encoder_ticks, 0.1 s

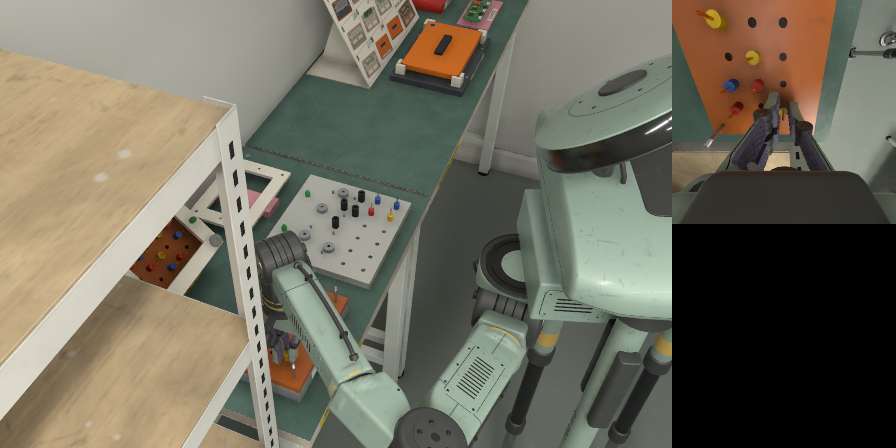R joints -69 101 75 124 -108 -95 51, 602 32 49, 0 0 -100, -95 32 0, 10. Torso joints 569. Base. Camera 451 755 1094, 6 -71 -71, -100 -8 0
1260,3201,2903,3464,821,963,2631,10,569,0,0,2048

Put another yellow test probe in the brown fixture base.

1259,3200,2904,3465,822,964,2631,21,569,0,0,2048
